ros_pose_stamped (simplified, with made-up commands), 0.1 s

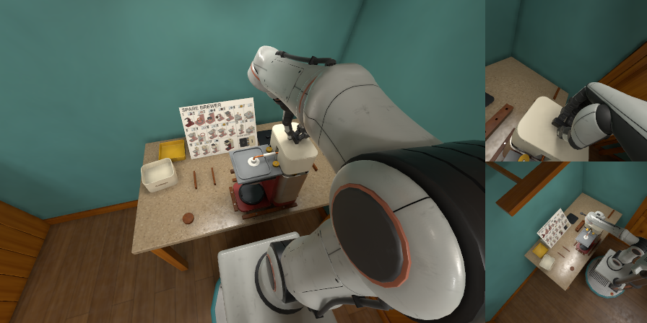R 453 -171 380, 1 -2 -100, -6 -100 2, 8, tips 22 51 177, 34 80 178, 9 81 178, -14 61 80, -31 59 72. Base. Camera 15 138 827, 62 -15 -77, -24 -97 0
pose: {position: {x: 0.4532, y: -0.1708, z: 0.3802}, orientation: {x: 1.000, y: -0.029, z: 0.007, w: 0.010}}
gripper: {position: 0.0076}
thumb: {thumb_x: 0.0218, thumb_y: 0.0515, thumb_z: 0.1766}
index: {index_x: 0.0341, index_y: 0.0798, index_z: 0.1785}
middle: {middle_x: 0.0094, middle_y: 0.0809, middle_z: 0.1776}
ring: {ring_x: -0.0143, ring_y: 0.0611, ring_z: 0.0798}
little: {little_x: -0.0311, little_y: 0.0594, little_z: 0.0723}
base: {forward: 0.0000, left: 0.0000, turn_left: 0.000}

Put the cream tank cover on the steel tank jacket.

pose: {position: {x: 0.4530, y: -0.1694, z: 0.3748}, orientation: {x: 1.000, y: -0.029, z: 0.007, w: 0.010}}
gripper: {position: 0.0000}
thumb: {thumb_x: 0.0273, thumb_y: 0.0855, thumb_z: 0.1626}
index: {index_x: 0.0300, index_y: 0.0613, index_z: 0.1714}
middle: {middle_x: 0.0079, middle_y: 0.0651, middle_z: 0.1697}
ring: {ring_x: -0.0145, ring_y: 0.0615, ring_z: 0.0795}
little: {little_x: -0.0303, little_y: 0.0589, little_z: 0.0727}
